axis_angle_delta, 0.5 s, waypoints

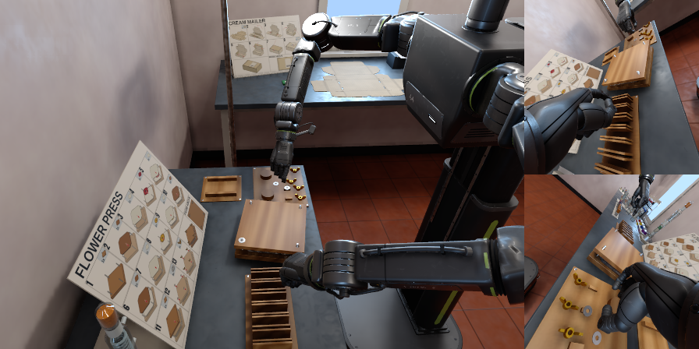R 429 -122 67, 0 0 -100, 29 96 0, 18, tips 14 18 90, 14 60 92, 5 37 63, -8 34 55, -18 33 50. L 454 309 123, 0 0 -100, -54 84 0, 0, tips 28 -66 79, 24 -93 101, 4 -33 54, -8 -32 50, -18 -31 46. Base. Camera 564 719 736, -6 -79 -61, -100 7 0

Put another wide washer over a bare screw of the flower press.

right position: -0.9 -1.3 -2.1; rotation: -0.55 0.30 0.78 0.5; gripper: 1.8; thumb: 0.0 0.0 0.0; index: 0.0 -0.1 0.0; middle: 0.0 0.0 -0.1; ring: 0.0 0.0 0.0; little: 0.0 0.0 0.0
left position: 0.0 0.0 0.0; thumb: 0.0 -0.1 0.0; index: 0.0 0.0 0.0; middle: 0.0 0.0 0.0; ring: 0.0 0.0 0.0; little: 0.0 0.0 0.1
base: 0.0 0.0 0.0
